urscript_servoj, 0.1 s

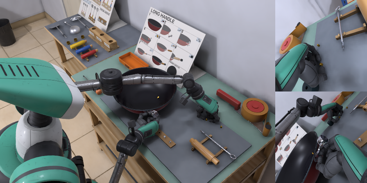R joints 25 12 -39 123 6 -41 99, 517 112 72, 22 97 -14, 96 -24 -13, 0, tips 18 35 106, 19 54 108, 7 44 67, -10 42 60, -22 40 54. L joints 102 4 -82 27 98 -54 -30, 767 27 4, 0 0 -100, -69 73 0, 8, tips 17 -31 106, 18 -64 107, 6 -44 74, -10 -40 66, -21 -39 60. Torso joints 109. Base. Camera 298 -659 952, 17 71 -68, 95 -30 -8
servoj([0.4425, 0.2050, -0.6726, 2.1389, 0.1126, -0.7157, 1.7303]) # right
rq_move(255) # right
set_thumb([0.018, 0.035, 0.106]) # right
set_index([0.019, 0.054, 0.108]) # right
set_middle([0.007, 0.044, 0.067]) # right
set_ring([-0.010, 0.042, 0.060]) # right
set_little([-0.022, 0.040, 0.054]) # right
servoj([1.7806, 0.0753, -1.4321, 0.4766, 1.7097, -0.9442, -0.5209]) # left
rq_move(234) # left
set_thumb([0.017, -0.031, 0.106]) # left
set_index([0.018, -0.064, 0.107]) # left
set_middle([0.006, -0.044, 0.074]) # left
set_ring([-0.010, -0.040, 0.066]) # left
set_little([-0.021, -0.039, 0.060]) # left
set_torso([0.109])
set_base([0.000, 0.000, 0.0000])

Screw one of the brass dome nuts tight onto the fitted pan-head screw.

servoj([0.4428, 0.2041, -0.6733, 2.1388, 0.1114, -0.7164, 1.7303]) # right
set_thumb([0.018, 0.038, 0.105]) # right
set_index([0.019, 0.052, 0.107]) # right
set_little([-0.022, 0.040, 0.055]) # right
servoj([1.7810, 0.0763, -1.4326, 0.4785, 1.7091, -0.9438, -0.5195]) # left
rq_move(252) # left
set_thumb([0.017, -0.036, 0.106]) # left
set_index([0.018, -0.060, 0.107]) # left
set_ring([-0.010, -0.041, 0.065]) # left
set_little([-0.022, -0.039, 0.059]) # left
set_base([0.000, 0.000, -0.0004])
